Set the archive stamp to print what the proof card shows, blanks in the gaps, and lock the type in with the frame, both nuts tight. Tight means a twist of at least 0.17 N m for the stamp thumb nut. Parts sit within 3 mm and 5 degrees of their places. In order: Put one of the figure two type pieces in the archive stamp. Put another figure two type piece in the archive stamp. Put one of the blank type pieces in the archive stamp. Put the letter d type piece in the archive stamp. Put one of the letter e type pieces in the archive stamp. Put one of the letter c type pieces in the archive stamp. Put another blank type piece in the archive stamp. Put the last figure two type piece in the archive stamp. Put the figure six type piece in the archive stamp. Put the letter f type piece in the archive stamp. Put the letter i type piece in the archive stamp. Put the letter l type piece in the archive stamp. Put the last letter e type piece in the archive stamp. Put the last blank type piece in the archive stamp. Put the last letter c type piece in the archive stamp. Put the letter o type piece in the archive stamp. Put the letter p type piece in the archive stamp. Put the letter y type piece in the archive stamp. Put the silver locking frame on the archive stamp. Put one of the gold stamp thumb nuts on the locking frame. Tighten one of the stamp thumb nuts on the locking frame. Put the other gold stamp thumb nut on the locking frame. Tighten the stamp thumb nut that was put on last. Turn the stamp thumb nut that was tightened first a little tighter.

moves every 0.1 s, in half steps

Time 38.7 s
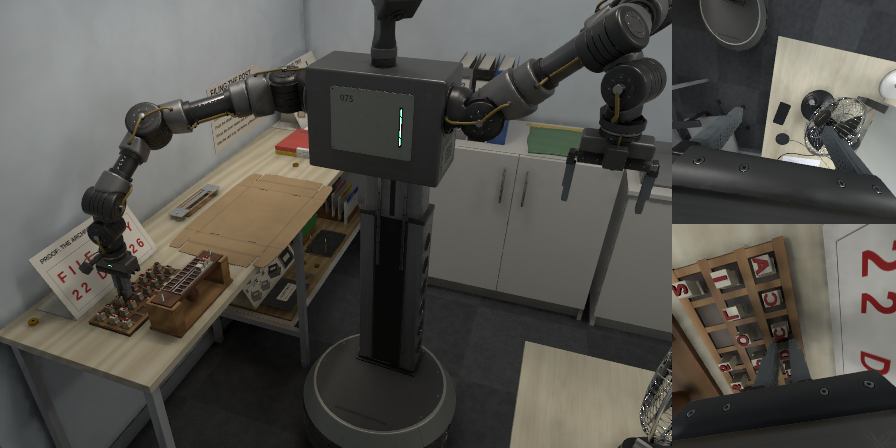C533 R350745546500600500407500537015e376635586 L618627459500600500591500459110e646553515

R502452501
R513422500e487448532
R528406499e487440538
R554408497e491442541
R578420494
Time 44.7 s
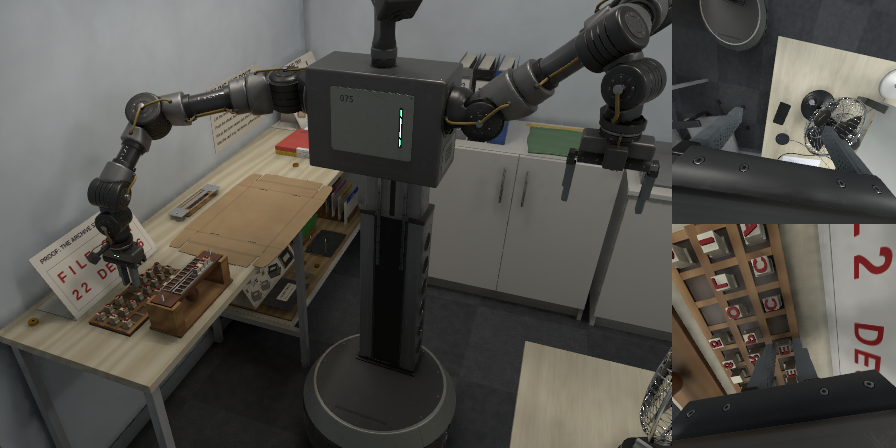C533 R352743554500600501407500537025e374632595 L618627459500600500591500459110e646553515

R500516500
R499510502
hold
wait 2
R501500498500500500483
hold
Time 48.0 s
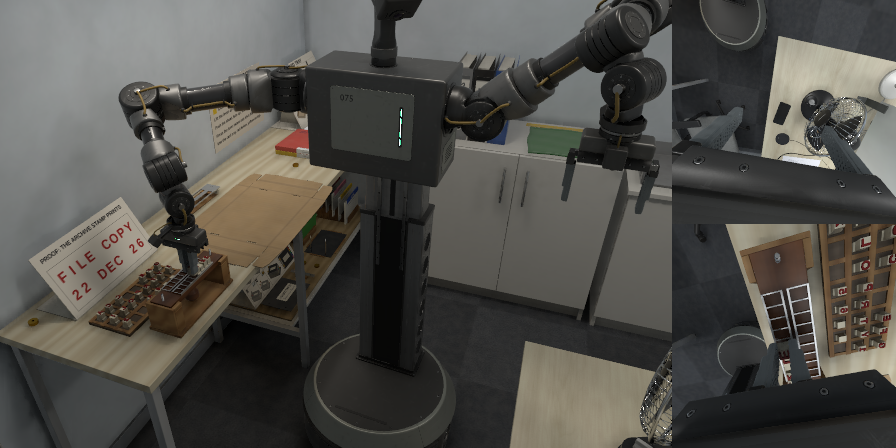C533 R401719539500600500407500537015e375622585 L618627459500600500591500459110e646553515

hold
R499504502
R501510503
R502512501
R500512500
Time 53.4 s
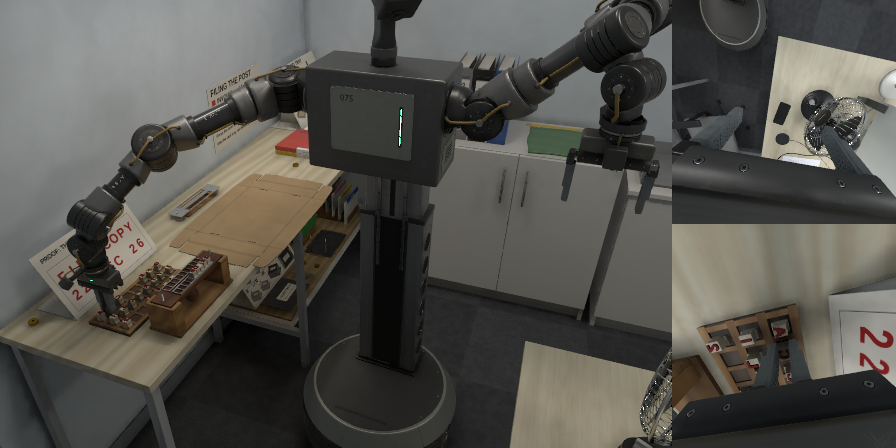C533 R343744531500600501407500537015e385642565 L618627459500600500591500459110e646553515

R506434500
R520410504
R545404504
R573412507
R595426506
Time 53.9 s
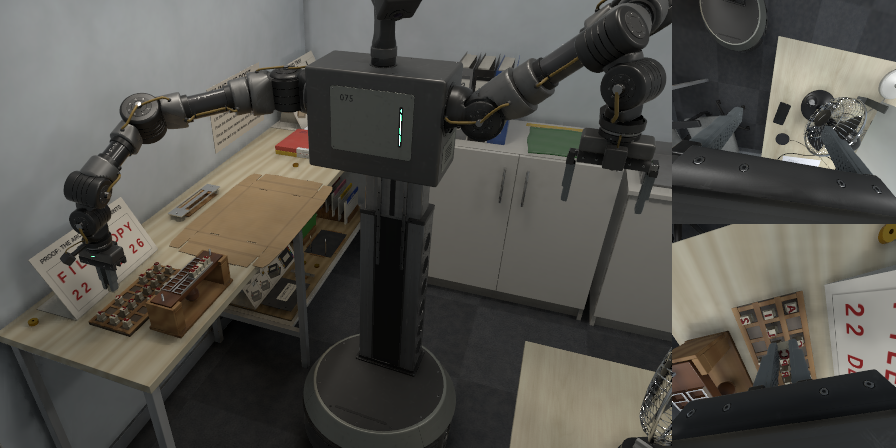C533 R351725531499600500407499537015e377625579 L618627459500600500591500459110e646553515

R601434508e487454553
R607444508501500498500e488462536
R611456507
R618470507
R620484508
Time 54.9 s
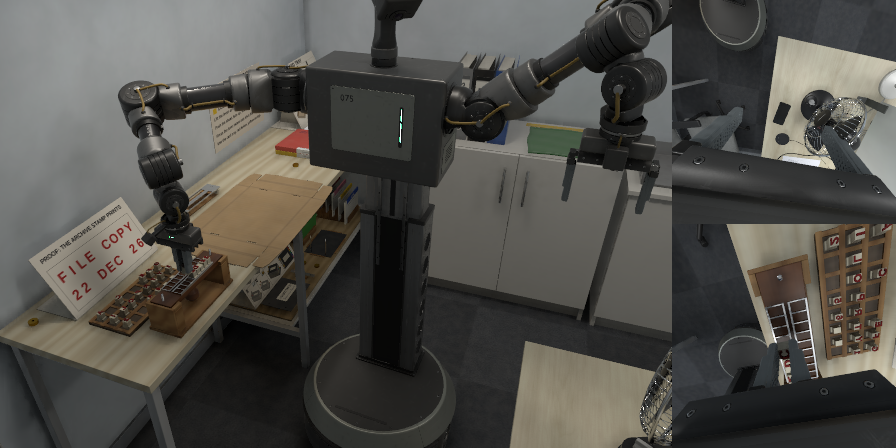C533 R400717535500600500407499537015e375621583 L618627459500600500591500459110e646553515

R502520501
hold
hold
hold
hold
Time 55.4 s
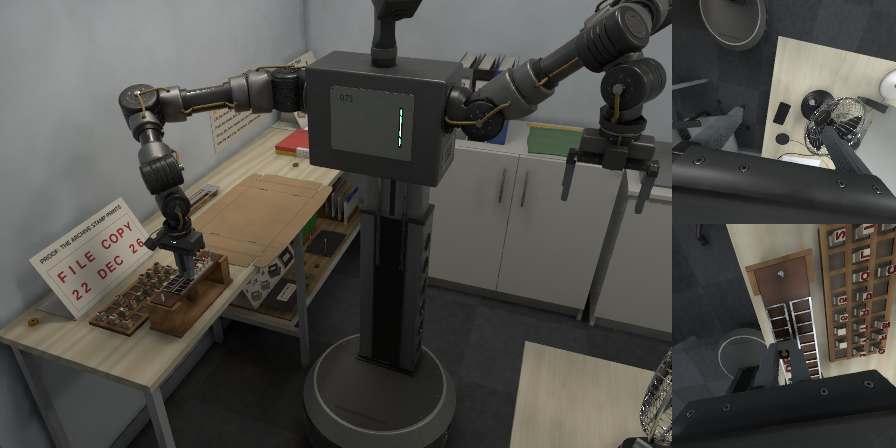C533 R400719535500600500407500537015e376623583 L618627459500600500591500459110e646553515

R499506502
R499512504
R499512502
R500510500
R500510500
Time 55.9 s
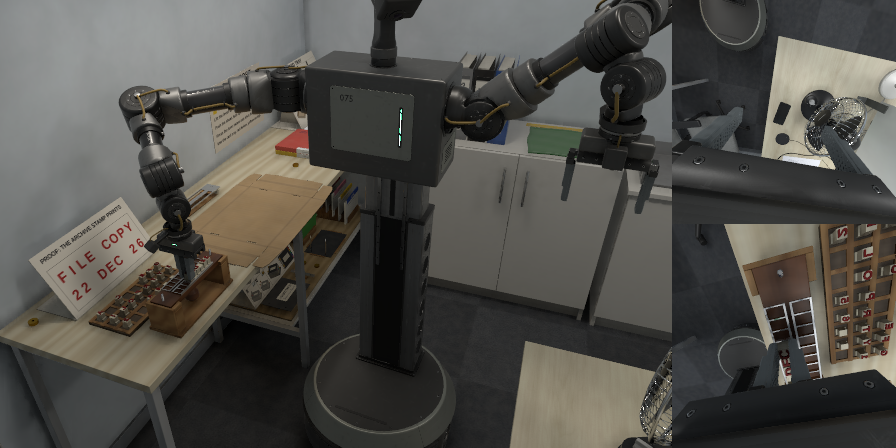C533 R400721535500600500407500537015e376624583 L618627459500600500591500459110e646553515

R502512501
Re502502494
hold
R498500499
hold
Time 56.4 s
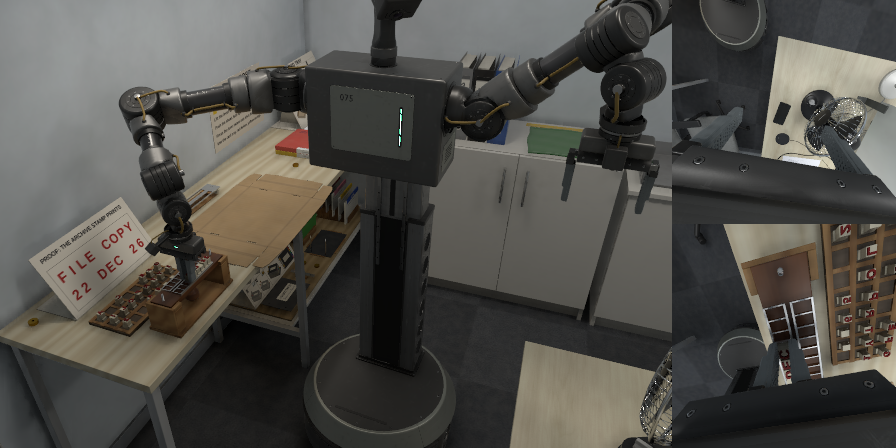C533 R400723535500600500407500537015e376624582 L618627459500600500591500459110e646553515

hold
R500500500500500500514
R500500500500500500507
hold
hold
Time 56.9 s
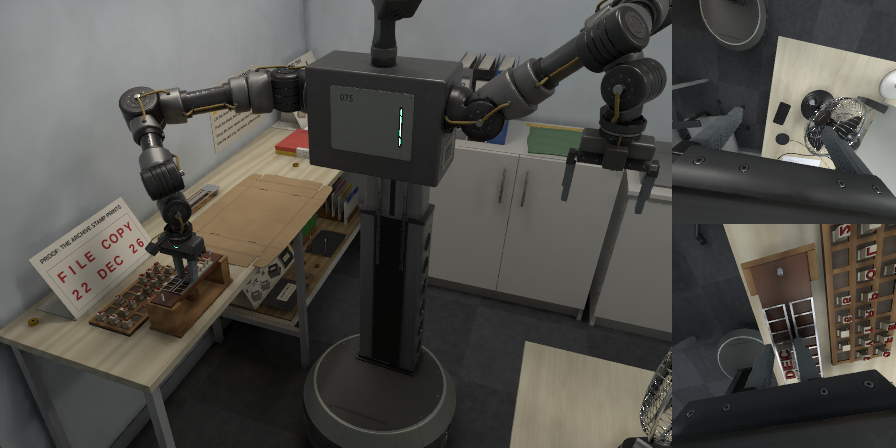C533 R400723535500600500407500537027e376624582 L618627459500600500591500459110e646553515

R500488500
R499468502
R483456513500500500503
R454458537
R430474559
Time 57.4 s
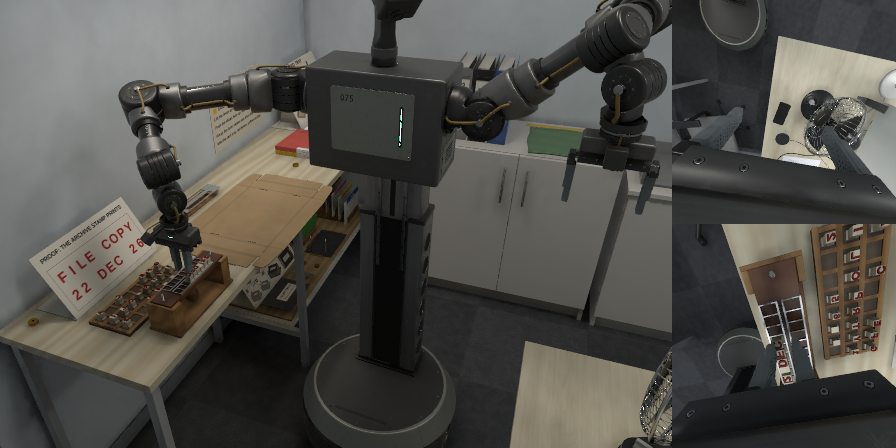C533 R396716538500600500407500537025e374621588 L618628459500600500591500459110e646553515

R415492573
R415522571
R425554561
R446580543e501526523
R467594525e502530501
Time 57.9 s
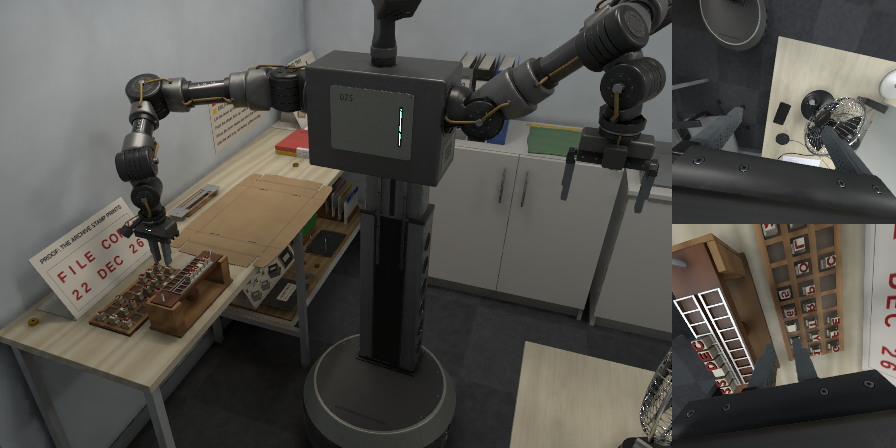C533 R378724554500600500407500537025e373623605 L618627459500600500591500459110e646553515

R484586511e502528482
R494568506e502526480
R499540502
hold
hold
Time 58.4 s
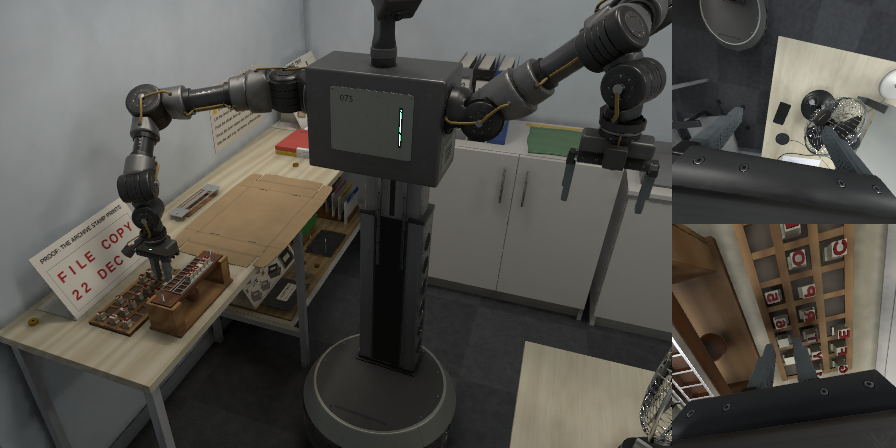C533 R376738555500600500407500537025e374628601 L618627459500600500591500459110e646553515

hold
hold
R503516499
R504528499
R502532501
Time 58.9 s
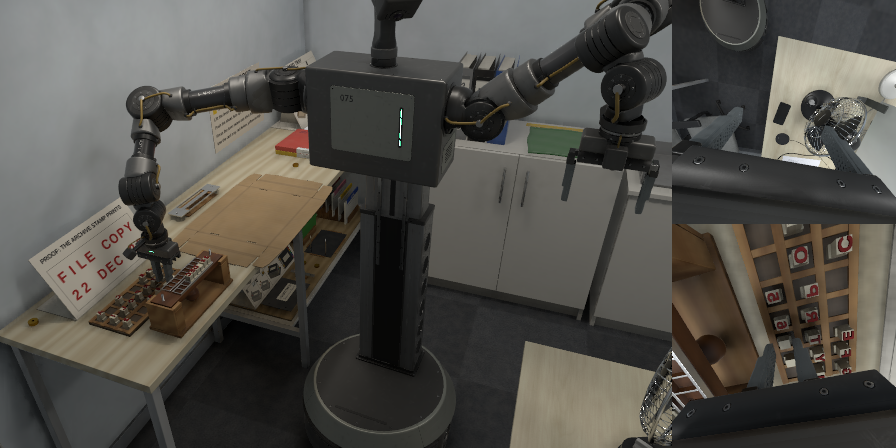C533 R376741555500600500407500537025e374630600 L618627459500600500591500459110e646553515

R500526500
R500518500
R502510501
hold
R500500500
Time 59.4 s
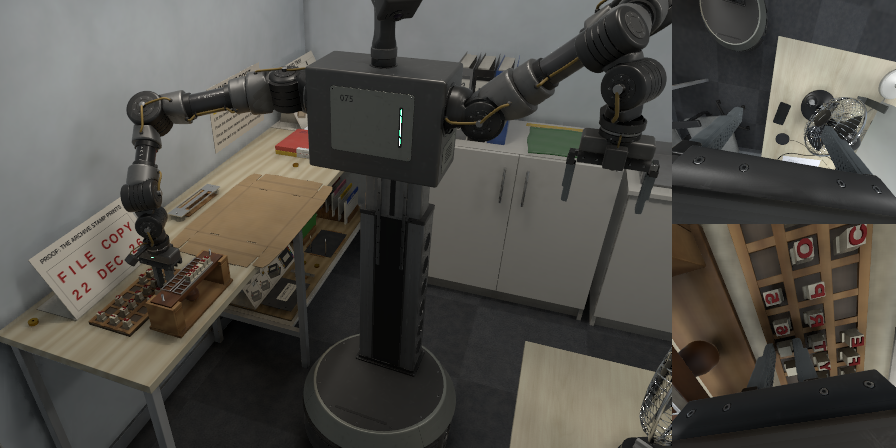C533 R376745555500600500407500537025e374632599 L618627459500600500591500459110e646553515

R500500500500500500483
hold
hold
hold
R500496500
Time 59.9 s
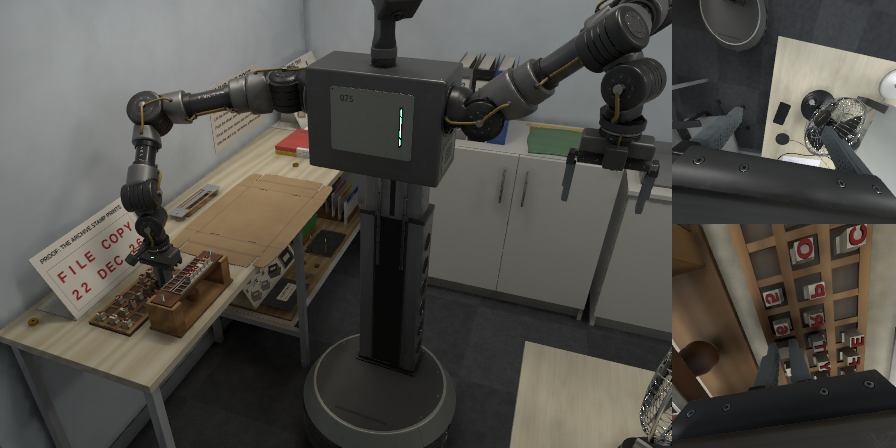C533 R376745555500600500407500537015e374632599 L618627459500600500591500459110e646553515

R500476500
R500452500
R501424498
R506402494
R513390487
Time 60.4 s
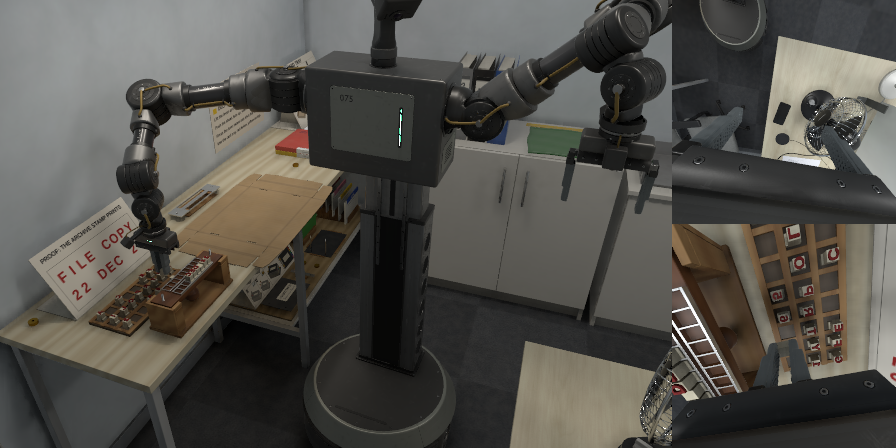C533 R377728554500600500407500537015e373626604 L618627459500600500591500459110e646553515

R520392477
R537412458
R554434438e500470443
R568462423e506478413
R573484419e509488402
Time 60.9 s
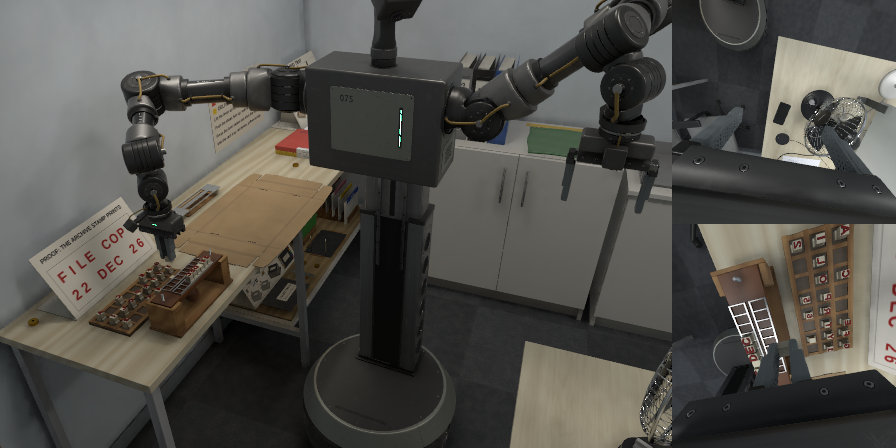C533 R388711541500600500407500537015e373618597 L618627459500600500591500459110e646553515

R569512424
R561532438
R537542466
R515540488498500499500
R502526501
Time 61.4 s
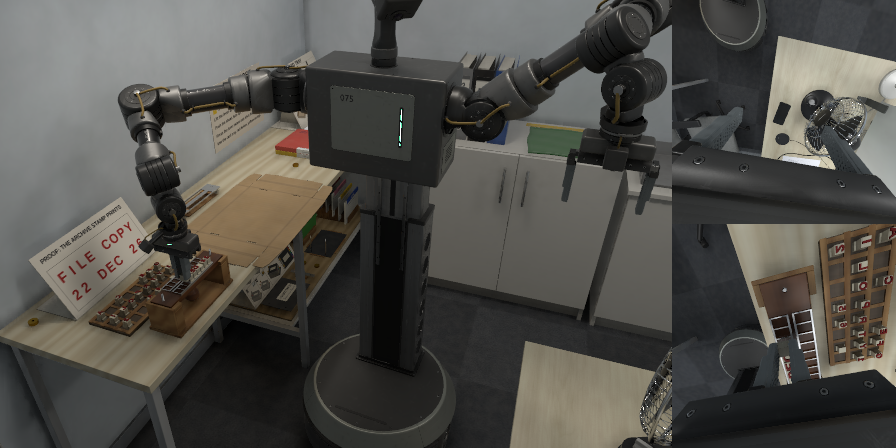C533 R399719531500600501407500537015e376622580 L618627459500600500591500459110e646553515

hold
R499500502
hold
hold
R499504502
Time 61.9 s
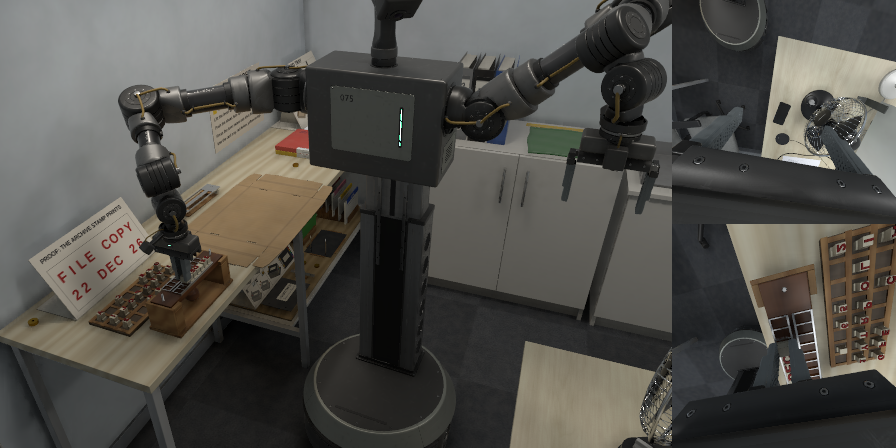C533 R399719531500600500407500537015e376622580 L618627459500600500591500459110e646553515

R499510502
R499512502
R500512500
R500510500
R500510500
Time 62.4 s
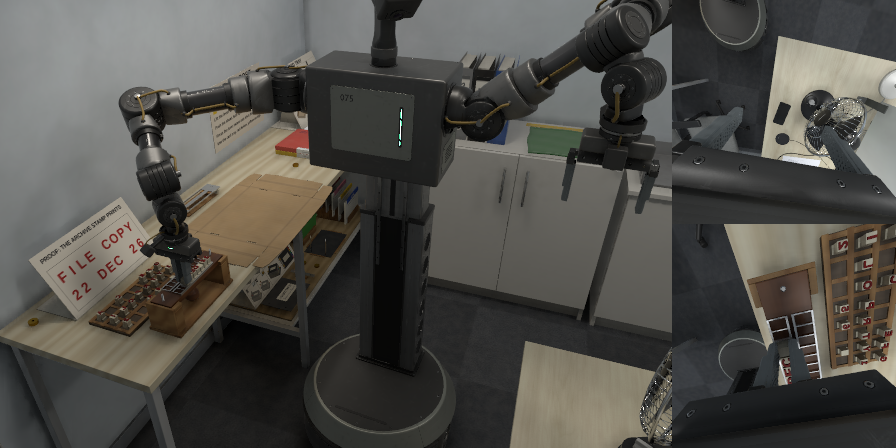C533 R398722531500600500407500537015e376624580 L618627459500600500591500459110e646553515

R500512500
hold
hold
hold
hold
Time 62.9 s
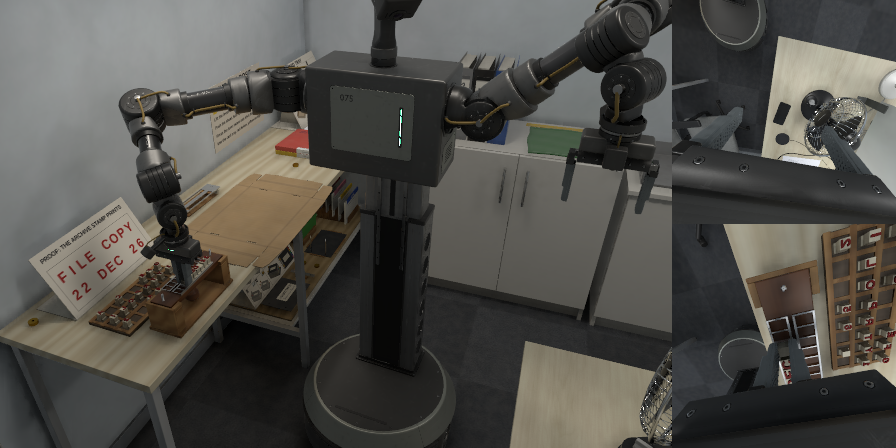C533 R399723531500600500407500537015e376624579 L618627459500600500591500459110e646553515

R500500500500500500500
hold
hold
hold
R500500500500500500514
R500500500500500500507
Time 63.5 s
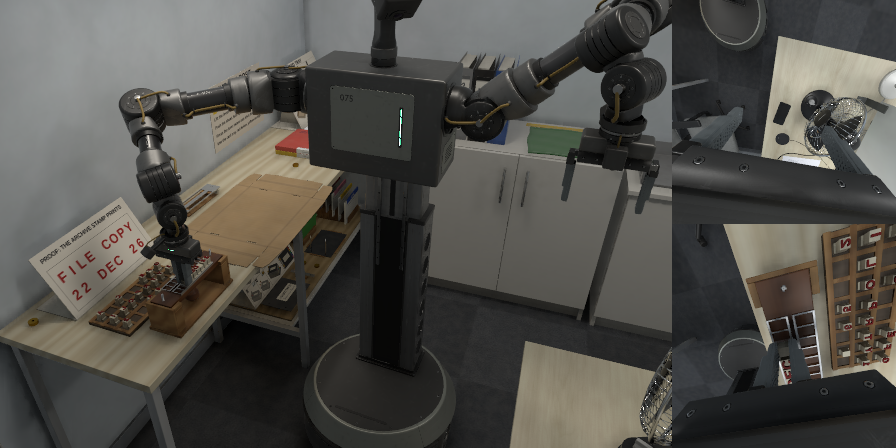C533 R399723531500600500407500537015e376624579 L618627459500600500591500459110e646553515

hold
hold
hold
hold
R500492500
R500474500
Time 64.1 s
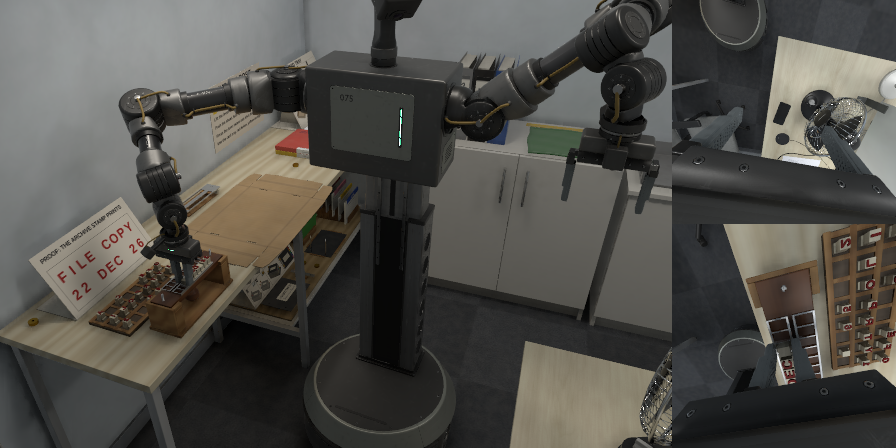C533 R399723531500600501407500537022e376624579 L618627459500600500591500459110e646553515

R487458494499500502503
R457456484
R426466469500500500500
R404482460
R394498457
